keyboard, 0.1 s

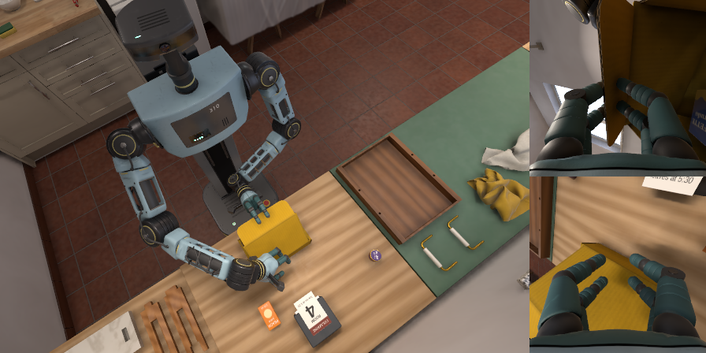R -26 960 103, 48 85 21, -50 46 -73, 30, tips 18 -23 131, 19 23 131, -19 23 131, -19 -23 131. L -80 906 247, 51 -35 -79, 18 94 -30, 0, tips 18 5 129, 19 -9 131, -19 -10 130, -19 5 129. Base. Camera 1104, -8 91 41, 100 8 0

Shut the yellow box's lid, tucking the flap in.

R> d2 f4 w5 i1 L> f2 k2 l1
